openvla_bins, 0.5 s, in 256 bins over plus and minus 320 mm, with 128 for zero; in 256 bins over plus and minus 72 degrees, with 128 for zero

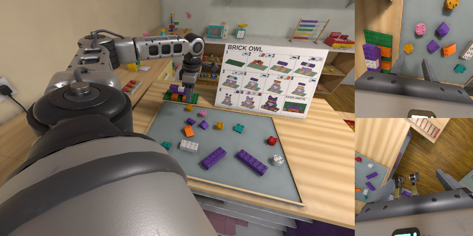R 505 116 44, 0 73 68, 50 59 -63, 110. L 54 -98 617, 0 72 69, -26 67 -70, 44. Base. Head 60 43. Camera 455, 0 -73 -68

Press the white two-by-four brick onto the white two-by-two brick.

128 128 128 128 128 128 255 125 173 97 128 130 130 103 128 128 128 128 128
